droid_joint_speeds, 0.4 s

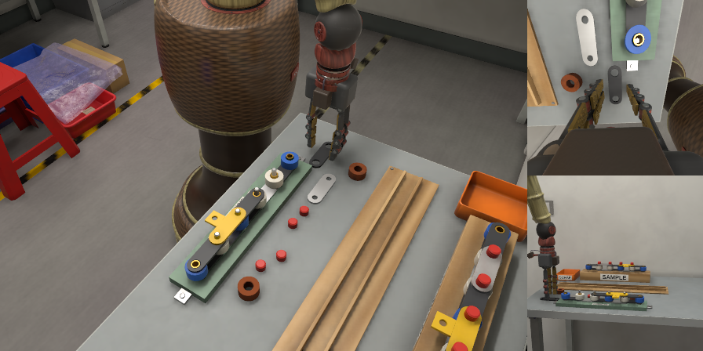R joints 40 14 43 103 -1 20 61, 368 -288 817, -1 0 -100, -98 18 1, 48. Torso joints 236. Base. Camera 531 -1027 1481, -27 64 -72, 93 37 -1

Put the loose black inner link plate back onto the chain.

[-0.01, 0.02, 0.01, -0.01, 0.00, -0.02, 0.01, 0.64, 0.000, 0.000, 0.000, 0.000]
